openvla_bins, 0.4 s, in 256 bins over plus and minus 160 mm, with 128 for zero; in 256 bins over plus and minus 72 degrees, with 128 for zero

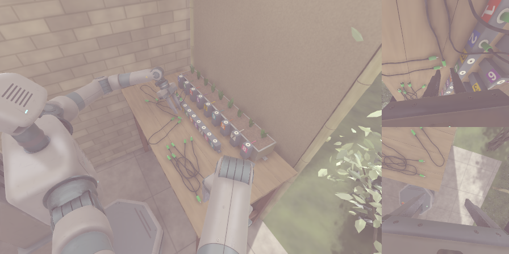R 93 278 595, 1 69 73, 60 58 -55, 128. L -84 -109 1226, 43 80 42, 61 -60 51, 31. Base. Camera 885, -1 -69 -73

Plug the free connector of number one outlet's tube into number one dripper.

128 128 128 128 128 128 255 128 129 129 127 127 127 61 128 128 128
